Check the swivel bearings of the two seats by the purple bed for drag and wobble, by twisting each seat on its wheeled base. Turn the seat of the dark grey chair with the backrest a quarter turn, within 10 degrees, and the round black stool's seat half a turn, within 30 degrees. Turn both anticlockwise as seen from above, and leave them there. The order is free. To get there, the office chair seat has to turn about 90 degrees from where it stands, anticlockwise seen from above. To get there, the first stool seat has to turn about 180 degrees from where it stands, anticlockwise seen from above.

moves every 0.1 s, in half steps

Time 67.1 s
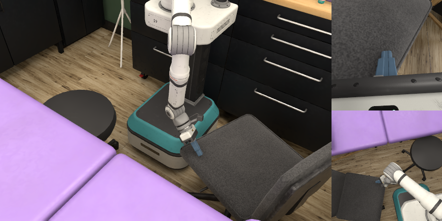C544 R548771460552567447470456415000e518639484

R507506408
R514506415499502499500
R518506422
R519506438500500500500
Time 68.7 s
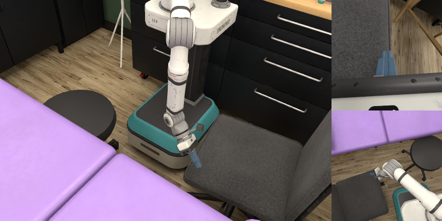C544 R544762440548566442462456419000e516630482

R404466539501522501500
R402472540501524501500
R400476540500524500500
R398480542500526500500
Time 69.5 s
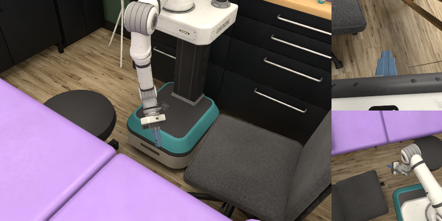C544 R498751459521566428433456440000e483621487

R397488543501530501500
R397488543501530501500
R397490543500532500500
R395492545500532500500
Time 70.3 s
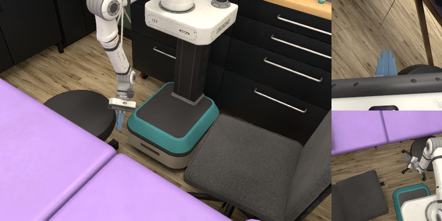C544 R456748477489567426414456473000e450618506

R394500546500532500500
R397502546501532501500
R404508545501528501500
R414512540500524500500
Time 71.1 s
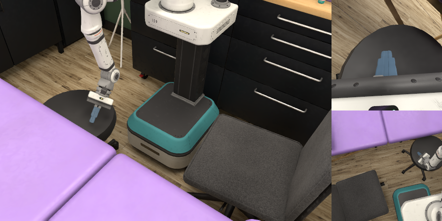C544 R423753492466567434410457503000e434621524

hold
hold
hold
hold
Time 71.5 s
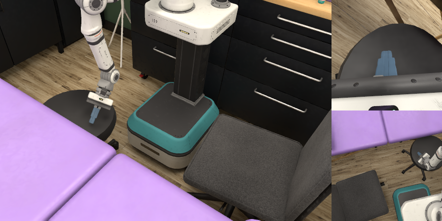C544 R423754493466567435410457503000e434622525

R500502500
R500506500
R501510501
R501512501
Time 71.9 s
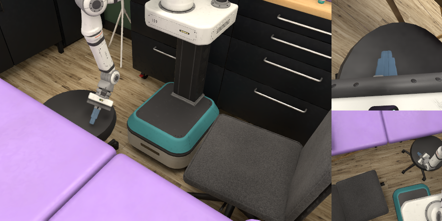C544 R423756493466568435410457503000e434623525

R501510501
R503508506501502501500
R508508512
R515508528
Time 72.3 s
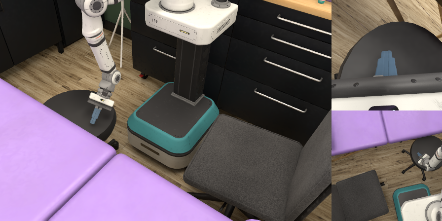C544 R424756494465567434410456503000e435624525

R523508543503504497500
R523508560503508497500
R520508573504510498500
R511508582504514498500
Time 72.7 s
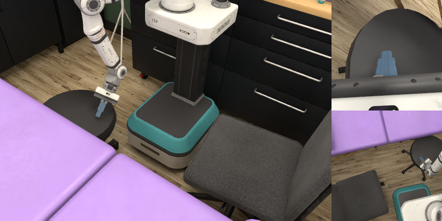C544 R428756504463567436410457507000e431626531

R500506585504518498500
R487506584504520498500
R476506582504522498500
R465506576503524500500
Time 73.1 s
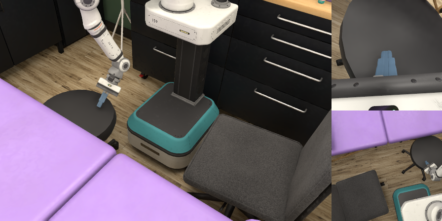C544 R426756524454568443412457520000e425628544

R455506572503524500500
R443506567501522499500
R434506559500522500500
R425506548500520503500
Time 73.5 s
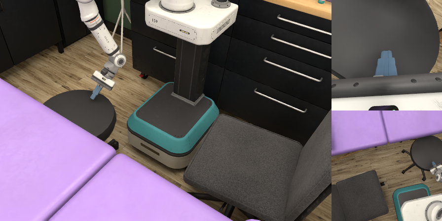C544 R415756537446568451416458533000e420627559

R422506537501518501500
R417506524500514500500
R414506513499510501500
R414506499500508503500
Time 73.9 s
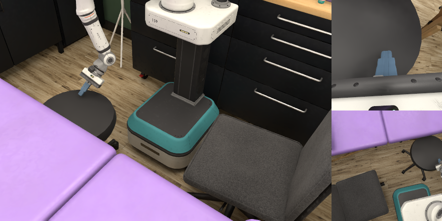C544 R398756542441567455420457541000e419624566

R416506487500504503500
R421506476
R425506466499498501500
R435506458
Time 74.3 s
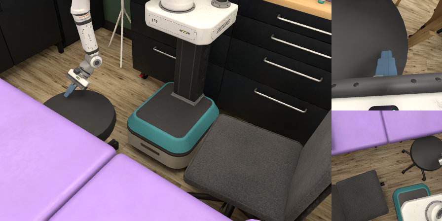C544 R381756538440566455421455541000e419624564

R447508457497496500500
R462508459
R473508464500496500500
R485508475
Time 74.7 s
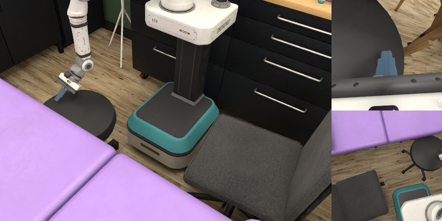C544 R373756530440565453420455540000e420625560

R492508485
R498508490500498497500
hold
hold
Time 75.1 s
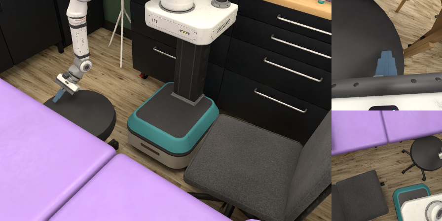C544 R372756528441565453420455539000e420626559

hold
R506496500501500499540
R506478500501500499540
R506448503500500500540
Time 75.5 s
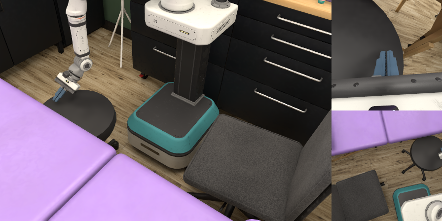C544 R373752528441565453420455539007e420623558

R507424504500500500540
R516416507500500500540
R524414506500500500540
R532414510499500499540
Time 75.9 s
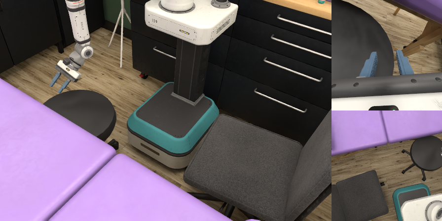C544 R377735530441565453420455539043e419606559

R536416511499500499540
R539426514500500500540
R539434514500498500540
R534448513500498500540
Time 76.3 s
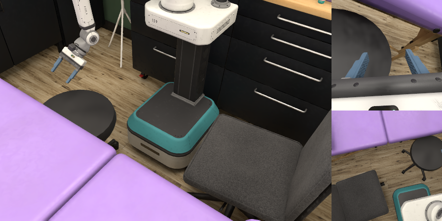C544 R385719533441566453419456539079e421589560

R529460510500500500536
R520476505
R511486502
R506494503
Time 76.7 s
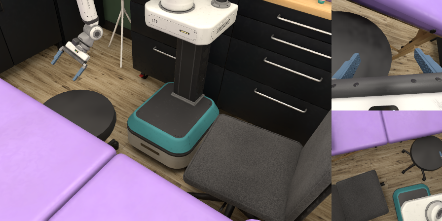C544 R389714534441566453419456539110e423583561

hold
hold
hold
hold
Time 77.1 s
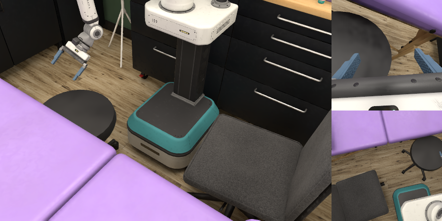C544 R389714534441565453419456539110e423583561

hold
hold
hold
hold
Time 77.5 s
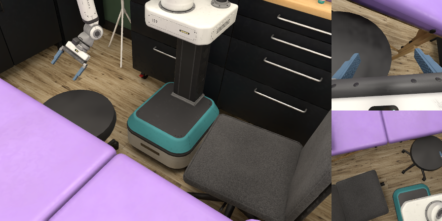C544 R389714534441565453419456539110e423583561

hold
hold
hold
hold
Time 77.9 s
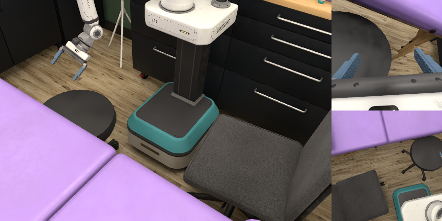C544 R389714534441565453419456539110e423583561

hold
hold
hold
hold
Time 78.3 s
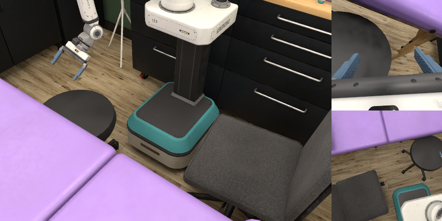C544 R389714534441565453419456539110e423583561

done
